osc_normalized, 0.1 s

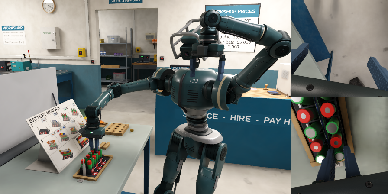R 548 -250 66, 0 0 -100, 56 -83 0, 17. L 330 255 494, 0 0 -100, 0 100 0, 110. Base. Camera 1078 711 610, -67 -71 -23, -73 68 1

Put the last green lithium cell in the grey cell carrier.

[-0.001, 0.000, -0.003, 0.000, 0.000, 0.000, 1.00, 0.000, 0.000, 0.000, 0.000, 0.000, 0.000, -1.00, 0.000, 0.000, 0.000]
